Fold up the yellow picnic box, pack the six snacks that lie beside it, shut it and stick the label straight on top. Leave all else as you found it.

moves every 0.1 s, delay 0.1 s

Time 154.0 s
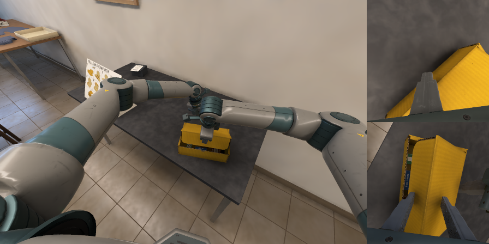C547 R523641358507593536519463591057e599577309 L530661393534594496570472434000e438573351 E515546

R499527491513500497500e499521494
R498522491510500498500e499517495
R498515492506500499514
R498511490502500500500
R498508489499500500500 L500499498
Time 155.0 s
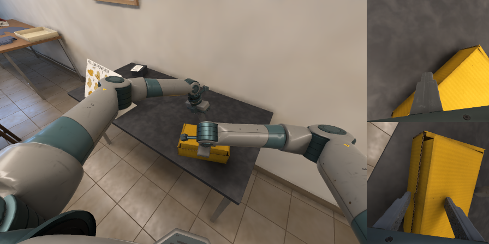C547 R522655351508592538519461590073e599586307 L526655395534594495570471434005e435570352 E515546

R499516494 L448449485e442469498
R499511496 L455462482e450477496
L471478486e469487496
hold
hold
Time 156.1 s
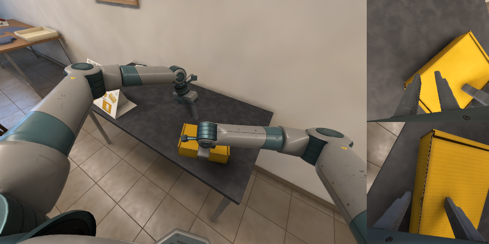C547 R522659350507594535519465592072e599588306 L511641391533594495571471436030e417559351 E515546

R523445529507503498500e515464505 L469480452495463511500
R535449542511504496500e516464503 L464477444495457513500
R546459556515506495497e520471498 L461476440494454514500
R554468566517507494500e520479495 L460476437493452515500
R558472571519508494500e519482494 L458475435492450515500
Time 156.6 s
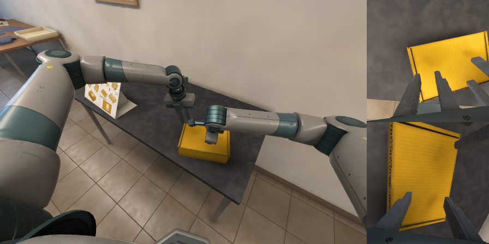C546 R535641368514587547522451584069e606576307 L498633370518598503598483487030e406547348 E515546

R561473574520508494500 L457474433492449515500
R561472574521508493495 L462477441493455514500
R561472574521507493500 L474484459495470510500
R561472573521507493500
R561473574521507493500e501497500
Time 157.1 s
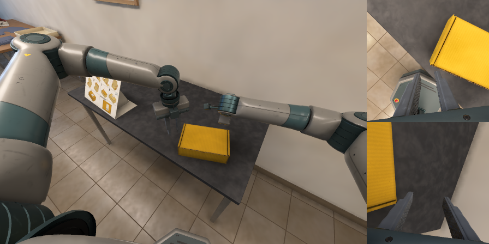C546 R559631397527570566525429566064e610571305 L485625351501600501592499539030e402538346 E515546

R553476563518507494500 L499499497
R536483541513504496500
R518490519507502498497
R506495505504500499497
hold
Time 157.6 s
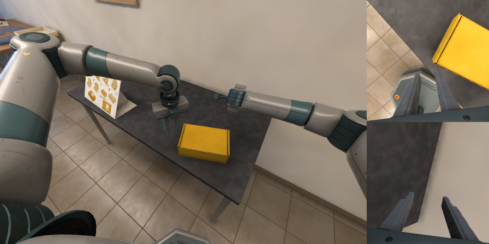C547 R573625413534558574525418552061e610570305 L484625350500600500592500540030e402538346 E515546

hold
hold
hold
hold
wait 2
L500499498
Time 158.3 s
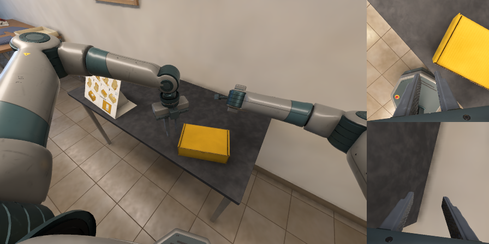C547 R573625413534557575524418552061e610571305 L484625350500600500592500540030e402538346 E515546

hold
L500499498
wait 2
B501501500
B502504501
B505509501
B508514502
B512520503
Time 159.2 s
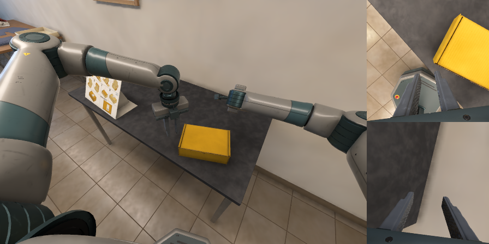C546 R572625414534557575524418551061e609571307 L484625350500600500592500540030e400538347 E515546

B515525503
B517529504
B520534505
B522538505
B525542505
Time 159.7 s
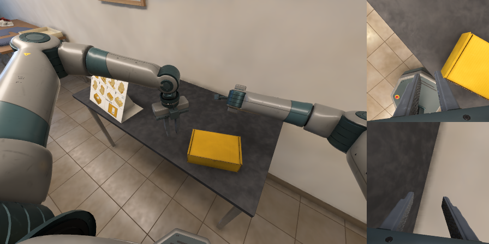C546 R572625414534557575524418552061e608571308 L484625350500600500592500540030e399538348 E515546

B527546506
B529550507
B531554507
B533557508
B534559508
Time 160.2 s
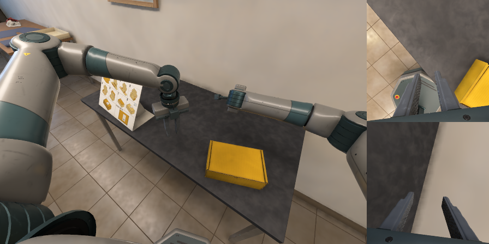C546 R572625414534557575524418552061e607571308 L484625350500600500592500540030e399538348 E515546

B535561508
B537563509
B538565509
B538566509
B538566509
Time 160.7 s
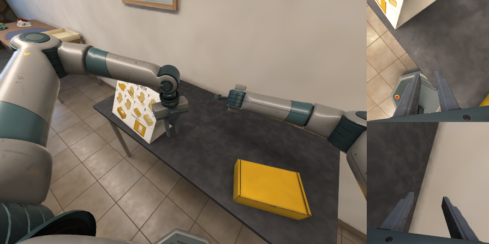C547 R572625413534557575524418552061e607571308 L484625350500600500592500540030e398538348 E515546

B539566509
B539566509
B538566509
B537565509
B537564508
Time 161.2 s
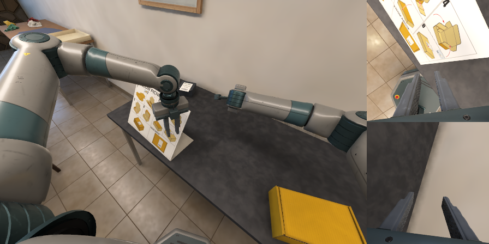C547 R572625413534557575524418552061e607571308 L484625350500600500592500540030e398538348 E515546

B536562508
B535559508
B533556508
B531554507
B529551507
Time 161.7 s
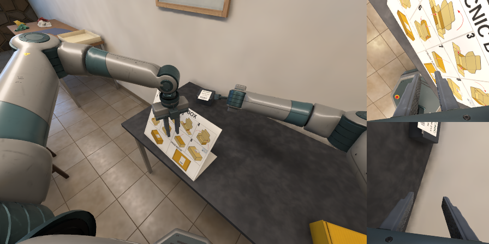C547 R573625413534557575524418552061e608571307 L485625350500600500592500540030e399538347 E515546

B528547507
B526543506
B523539505
B520535504
R501498498500500500500 B517530504
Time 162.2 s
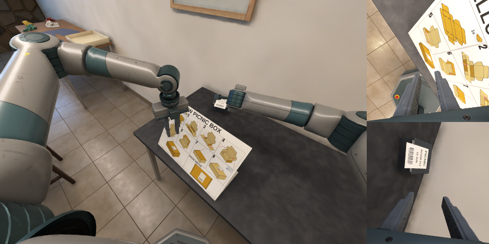C547 R573625413534557575524418552061e609571306 L485625350500600500592500540030e401538346 E515546

B515525504
B512520503
B509516502
B506511501
hold
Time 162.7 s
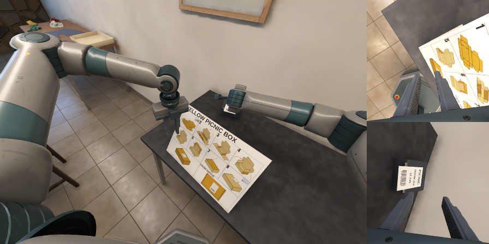C547 R573625413534557574524418552061e610571305 L485625350500600500592500540030e402538346 E515546

hold
hold
R501499498
hold
hold
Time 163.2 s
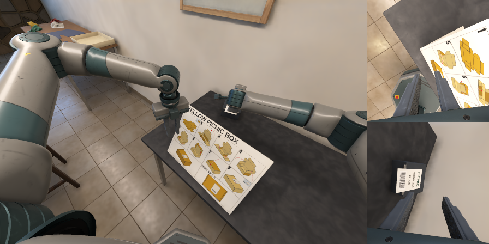C546 R572625414534557575524418552061e610571306 L484625350500600500592500540030e401538346 E515546

hold
hold
hold
R499518499
R498537501
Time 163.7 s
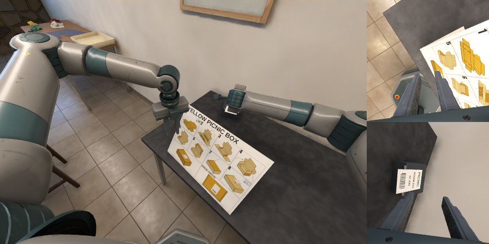C547 R572625413534557575524418552061e610571305 L484625350500600500592500540030e402538346 E515546

R496555501
R496557502500499500500
R497543500e487524500
hold
hold
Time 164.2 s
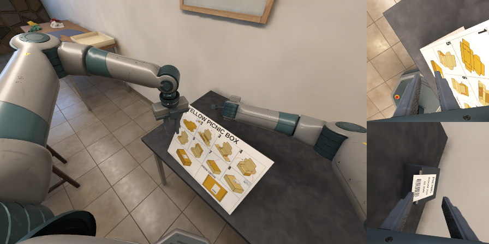C547 R571644414534557575524418552061e605582305 L484625350500600500592500540030e402538346 E515546

hold
hold
R500500499
hold
hold
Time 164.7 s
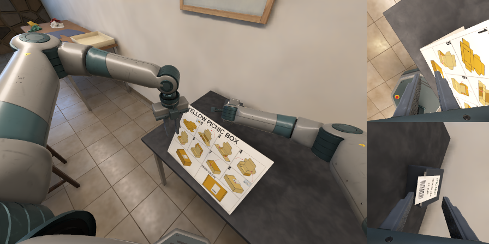C547 R571645414534557575524418552061e605582305 L484625350500600500592500540030e402538346 E515546

R502517503500500500475 L492475493
R504534508500500500467 L483450487
R507538516 L476429483
R510526521500500500497 L473427481e471462478
R509509519 L480445485
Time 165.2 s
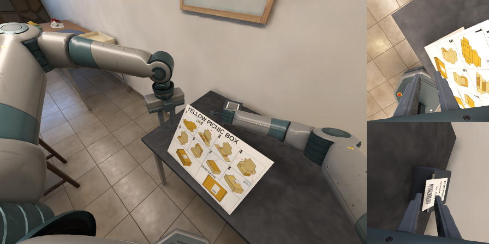C547 R573655419534558574524418552026e600588305 L478608346500600500592499540030e394529341 E515546

R507497512 L489468490
R504491506
R502490504501500500474
R502492502
hold
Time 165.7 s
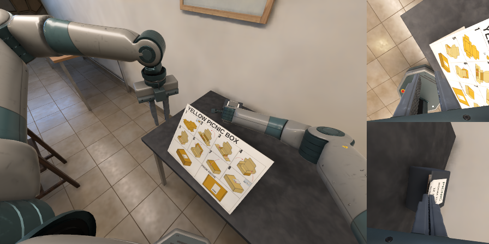C546 R575653423534557575524418552000e599587307 L476600344500600500592500540030e391525339 E515546

R501499500500500500500
R501498500499500501500
R502489502493500503500
R503477504487500506500e497470512
R504462508483500508500
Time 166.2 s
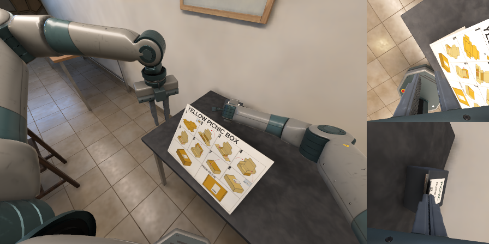C547 R575651423533562571526422557000e599583308 L476600344500600500592500540030e391525338 E515546

R505452512483500508500
R505446513486499507500
R507445514491499505500
R507448513495500503500
R505454509498499501500
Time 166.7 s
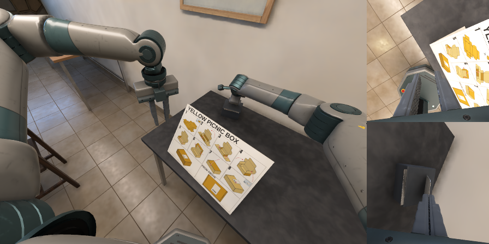C547 R578631429527576559531435569000e597567313 L476600344500600500592500540030e391525338 E515546

R496463491499494500500
R487469470501487500500e537484485
R479474451501482500500e553486474
R473474436502477500500e561486466
R468473426502473500500e560488462
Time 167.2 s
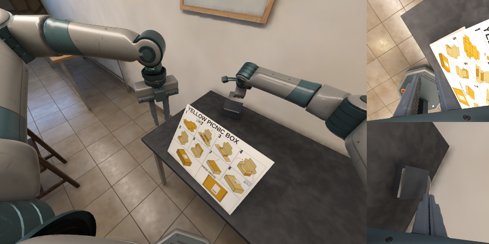C547 R572619418517576563520435573000e611560306 L476600344500600500592500540030e391525338 E515546

R464471419501471500500e558486459
R462470416501469500500e552485459
R461470414501469501500e546485460
R461470414501469501500e542485460
R461470413501469501500e537484462 L500499499
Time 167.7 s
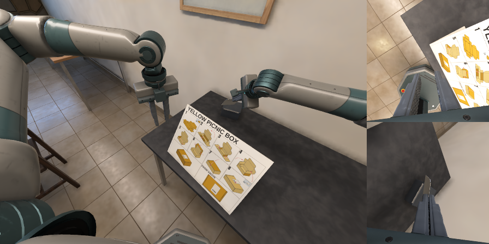C547 R558607387491574567490432573000e632554290 L476600344500600500592500540030e391525338 E515546

R464471419501471500500
R474480441500479500500
R485489466500487500500
hold
hold
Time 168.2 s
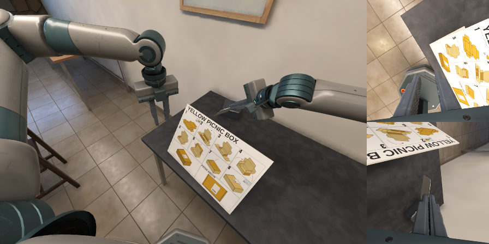C546 R548600366474573563471432567000e640550282 L476600344500600500592500540030e391525339 E515546

hold
hold
hold
hold
B499498497
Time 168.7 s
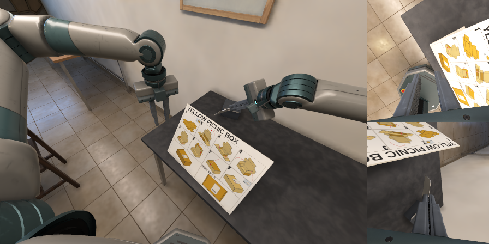C546 R548600366473573563470432567000e640550281 L476600344500600500592500540030e391525339 E515546

B496491489
B491482477
B486473465
R506498495 L506497495501500501500 B482465454
B477458444
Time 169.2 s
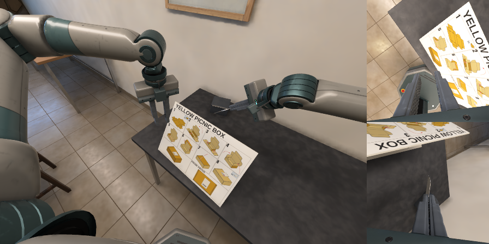C547 R549600365473573562470432567000e641550280 L476600343500600500592500540030e393524338 E515546

B474452435
B471448429
B468445424
B466442420
B466441418
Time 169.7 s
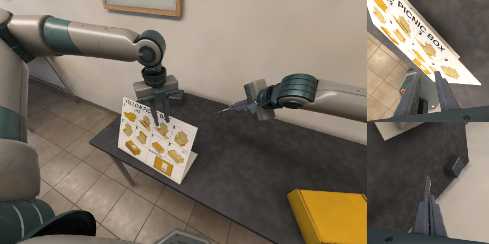C547 R548600365473573562470432567000e640550280 L476600344500600500592500540030e391524338 E515546

B466441419
B467443422
B469445426
B472450431
B476456439
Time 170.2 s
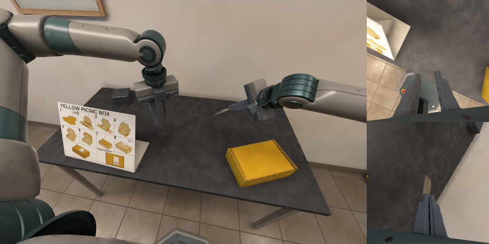C546 R548600366473573563470432567000e639550281 L475600344499600500592501540030e390525339 E515546

B480462448
L496500501 B484469459
B488478470
B493487482
hold
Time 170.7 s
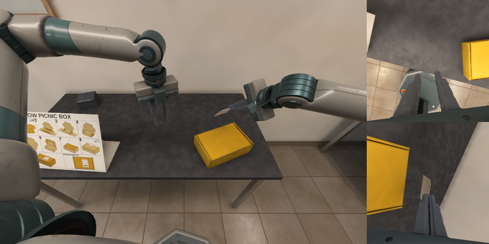C546 R548600366472573563470432567000e638550282 L475600345499600500592501540030e390525339 E515546

hold
hold
hold
hold
R503527495 L515521505
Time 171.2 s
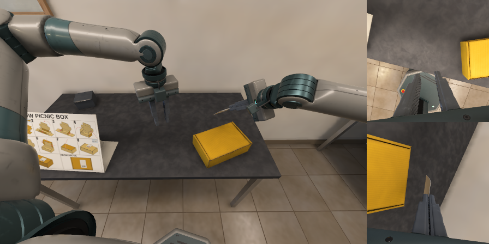C547 R548600366473573562470432567000e640550281 L476600344500600500592500540030e391525338 E515546

R503557495500501500500 L527544515
R504583494 L538565523
R505588495500502501500 L543572527e549539527
R504573494502501502500 L545573526e552542525
R502554493504501502500 L545573524501501499500e551542521
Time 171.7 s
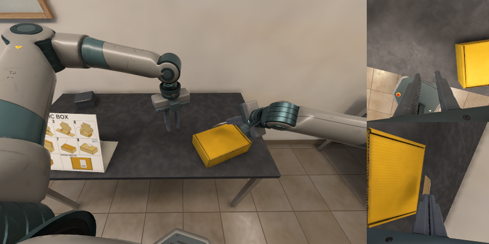C547 R549627364473573563472432568000e640568278 L489622352499600499592501540030e406536347 E515546

R502536493 L544573524
R502528492 L544570524
R503526491 L546552524
R504527488501500500500 L549531523
R505527485502500501500 L552514522
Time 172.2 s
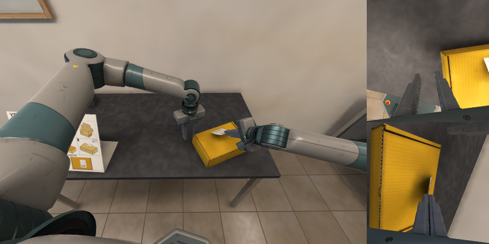C547 R551640362473571565473429565000e641579274 L506646362499600499592501539030e426552353 E515546

R506525483505500502500 L553506520e556509503
R506523485510500504500 L553503519
R505520487515500506500 L552503519
R503516490517500507500 L552505519
R502511492517500507500 L552507518
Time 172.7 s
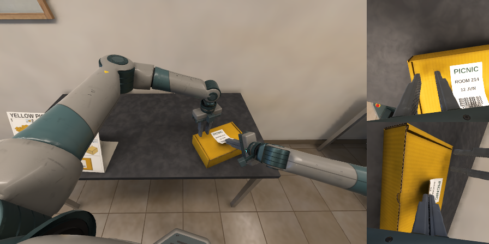C546 R553650357469560574477420555000e643592261 L527649370500600499592501539030e447556353 E515546

R501506494513500505500 L552510517
L548512515
L535514510
L520515505
L507512502
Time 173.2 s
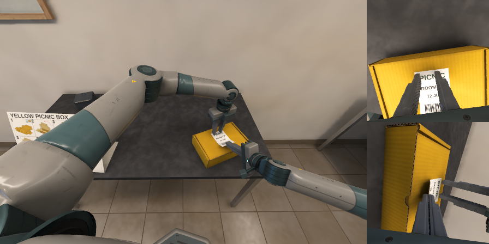C546 R553652355466550580481413546000e643600253 L544654375499600499592501539030e466563350 E515546

R498499500500500500514
R498496500
R499493499
R504493488
R509494476499500500496
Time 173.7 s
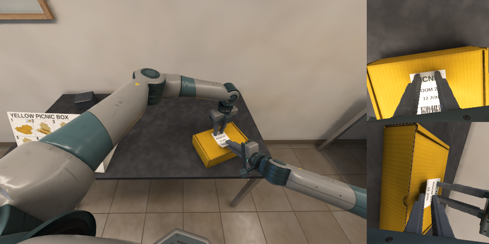C546 R553651355466550580481413546014e643599253 L545656376500600500592500539030e467564350 E515546

R514500465496500498500
R515507461492500497490
R512522469492500496500e509492488
R507532481e502503493 Le503500499
R501533495
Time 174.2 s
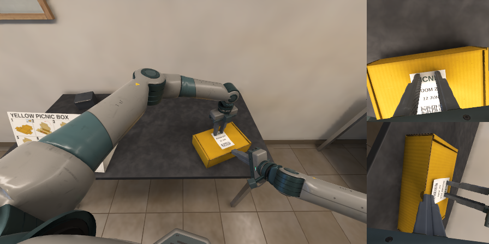C546 R558655343468557576478418552000e648596246 L545655376500600500592500539030e467564350 E515546

R497524504 L499502498
L503502489
R497505504500500500500 L508502477
L514503462
L518503453
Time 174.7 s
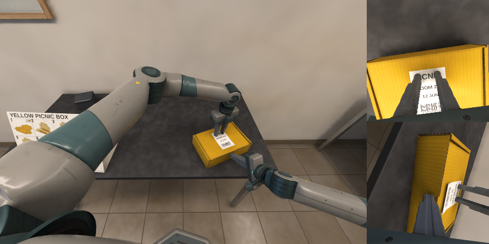C546 R558661344468557576478418553000e646599246 L547655371500600501592500539030e468562349 E515546

L520503448
L519503451e517501495
L513502463
L508502477
hold
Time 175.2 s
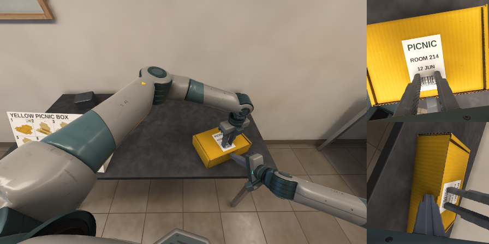C546 R558661344468557576478418553000e646599247 L553656356500600501592500539030e473562348 E515546

hold
hold
L499496500
L499491503
L495491514
L490493524
